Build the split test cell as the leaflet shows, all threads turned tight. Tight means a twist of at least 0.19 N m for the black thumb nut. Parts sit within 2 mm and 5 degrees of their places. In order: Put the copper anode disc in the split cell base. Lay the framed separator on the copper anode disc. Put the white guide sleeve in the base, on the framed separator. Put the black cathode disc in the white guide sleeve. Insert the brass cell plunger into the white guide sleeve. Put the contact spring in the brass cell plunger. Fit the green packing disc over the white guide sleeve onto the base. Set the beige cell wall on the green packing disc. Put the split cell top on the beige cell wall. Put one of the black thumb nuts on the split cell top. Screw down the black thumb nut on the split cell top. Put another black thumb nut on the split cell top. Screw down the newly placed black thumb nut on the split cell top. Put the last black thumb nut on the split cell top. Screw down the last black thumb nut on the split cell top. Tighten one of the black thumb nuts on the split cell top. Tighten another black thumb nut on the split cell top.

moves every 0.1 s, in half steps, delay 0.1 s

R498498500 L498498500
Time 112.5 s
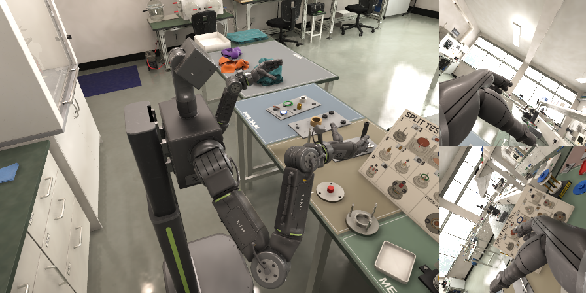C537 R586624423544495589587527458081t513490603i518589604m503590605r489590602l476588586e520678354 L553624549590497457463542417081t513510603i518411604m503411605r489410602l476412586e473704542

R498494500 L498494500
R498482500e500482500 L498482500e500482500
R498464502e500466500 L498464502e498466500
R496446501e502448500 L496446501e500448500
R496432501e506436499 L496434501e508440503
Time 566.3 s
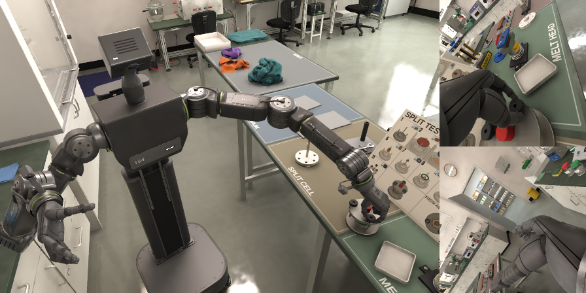C537 R423610337598495482484527405081t513490603i518589604m503590605r489590602l476588586e338663380 L606689396500600500421500561011t508478604i517446606m506462562r492465555l482467550e544630471

Lt499482498i501515496
Li500515496
Lt496496500i504502500
Lt495499500i504500500
Lt495501499i505498500
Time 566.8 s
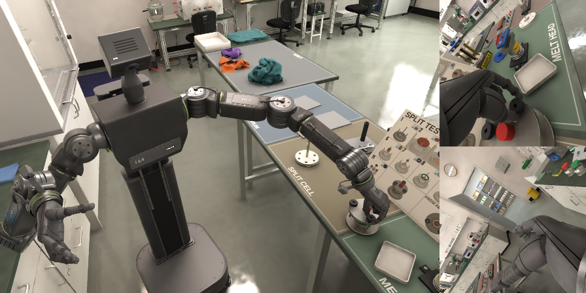C537 R423610337598495482484527405081t513490603i518589604m503590605r489590602l476588586e338663380 L606689397500600500421500561006t500474605i525449606m506462562r492465555l482467550e544630471

Lt498502499i502497499
Lt504506500i496494500
Lt512508500i489492500
Lt515507500i485494500
Lt512502500i489498500
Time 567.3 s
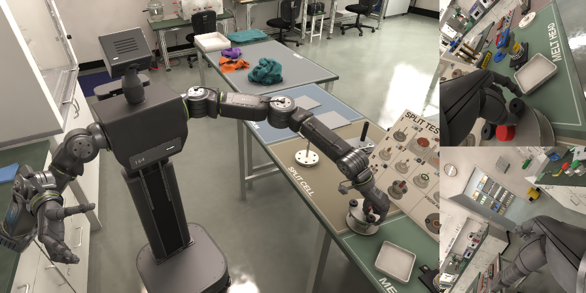C537 R423610337598495482484527405081t513490603i518589604m503590605r489590602l476588586e338663380 L606689397500600500421500562016t505480605i520442606m506462562r492465555l482467550e544630471

Lt506495499i495506499
Lt502487498i500513498
Lt501484496i502516496
Lt498486496
Li503514496
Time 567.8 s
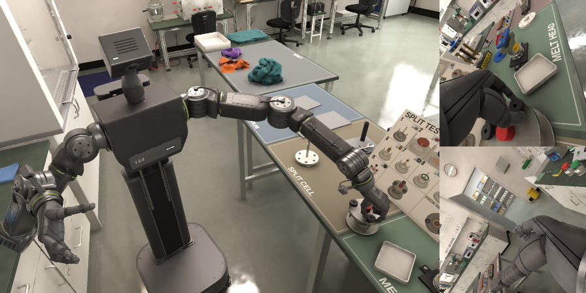C537 R423610337598495482484527405081t513490603i518589604m503590605r489590602l476588586e338663380 L606689397500600500421500562012t512478604i512445606m506462562r492465555l482467550e544630471

Lt497486497
Lt498485497i504515496
Lt497484497i504515496
Lt498483497
Lt499482497i502516495
Lt500482497
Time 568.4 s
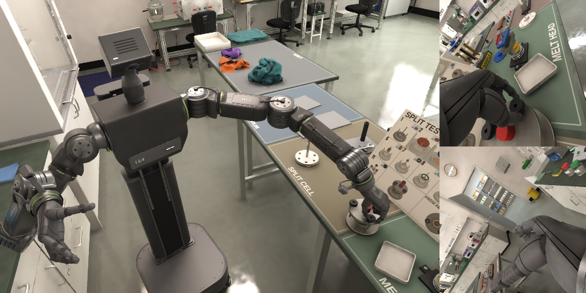C537 R423610337598495482484527405081t513490603i518589604m503590605r489590602l476588586e338663380 L606689397500600500421500561010t506477605i519447606m506462562r492465555l482467550e544630471

Lt502482497i499516495
Lt495497499i503501500
Lt494500499i505498500
Lt495501499i504497500
Lt501504500i499495500
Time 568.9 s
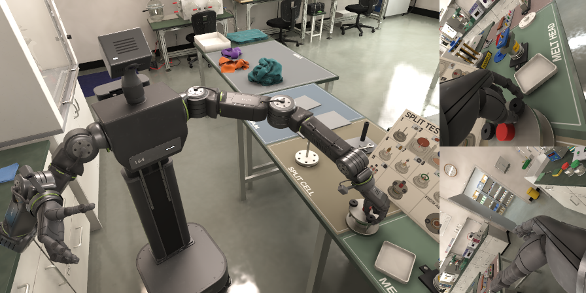C537 R423610337598495482484527405081t513490603i518589604m503590605r489590602l476588586e338663380 L606689397500600500421500561007t498475604i527449606m506462562r492465555l482467550e544630471

Lt508507500i491492500
Lt514507500i486493500
Lt514505500i487495500
Lt509498499i493503499
Lt504490498i499511498
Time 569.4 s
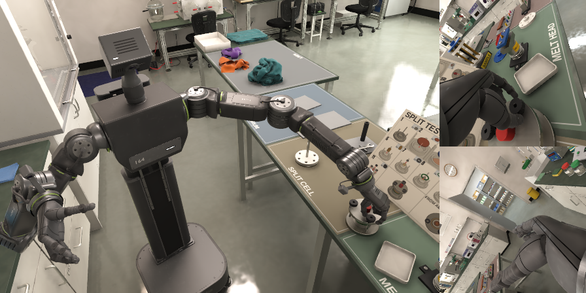C537 R423610337598495482484527405081t513490603i518589604m503590605r489590602l476588586e338663380 L606689397500600500421500562018t512482605i513440606m506462562r492465555l482467550e544630471

Lt501485497i501516497
Lt497486497i502514497
hold
Lt497486497i503514496
Lt497485497i503514496
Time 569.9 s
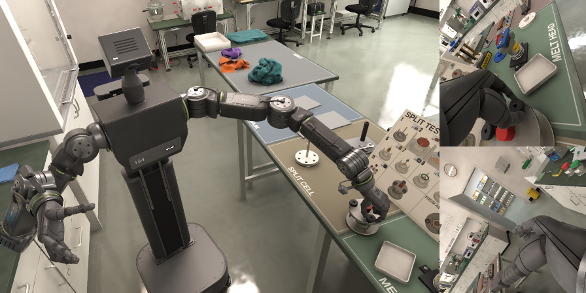C537 R423610337598495482484527405081t513490603i518589604m503590605r489590602l476588586e338663380 L606689396500600500421500561012t512478604i513445606m506462562r492465555l482467550e544630471

Lt497484497i504515496
Lt497483496i504515495
Lt498482496i503515495
Lt499482497i501516495
hold
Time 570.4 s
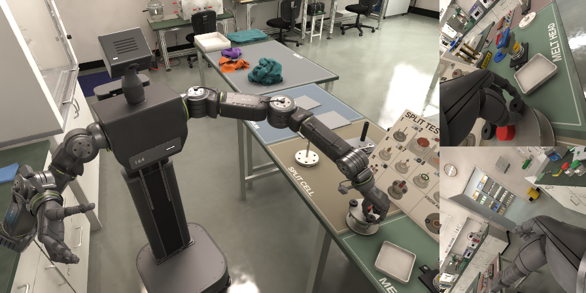C537 R423610337598495482484527405081t513490603i518589604m503590605r489590602l476588586e338663380 L606689397500600500421500561008t504476605i522448606m506462562r492465555l482467550e544630471

Lt495496500i504502500
Lt494499499i504499500
Lt494501499i505498500
L498500502t498503500i501496500
Lt505507500i494493500
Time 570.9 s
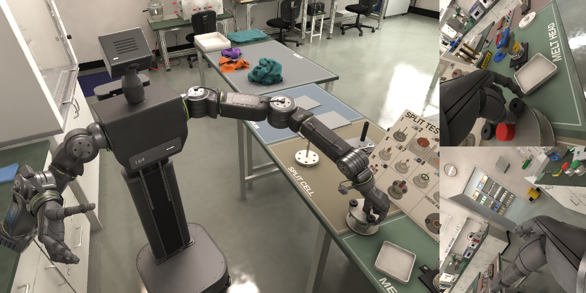C537 R423610337598495482484527405081t513490603i518589604m503590605r489590602l476588586e338663380 L606689397500600500421500561007t497475604i528448606m506462562r492465555l482467550e544630471

Lt513508500i488493500
Lt516506500i486495500
Lt511501500i491500500
Lt505493499i496507499
Lt502486497i501514497
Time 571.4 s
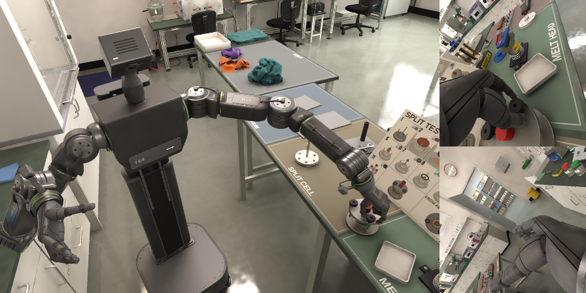C537 R423610337598495482484527405081t513490603i518589604m503590605r489590602l476588586e338663380 L606689397500600500421500562015t513480605i513443606m506462562r492465555l482467550e544630471

Lt501484496i502515496
Lt497486496i502514496
Li502514496
Lt497485497i503514496
Lt497485497i504514496
Lt497484497i504515496
Lt497483497i503515496
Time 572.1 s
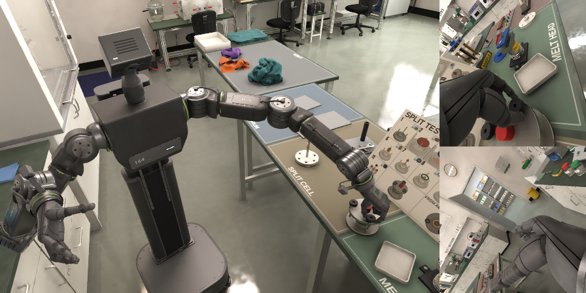C537 R423610337598495482484527405081t513490603i518589604m503590605r489590602l476588586e338663380 L606689397500600500421500561011t510478605i516445606m506462562r492465555l482467550e544630471

Lt498482497i502516496
Lt499482497i500516495
Lt500482497i498516495
Lt501488498i499510497
Lt496495499i502503499
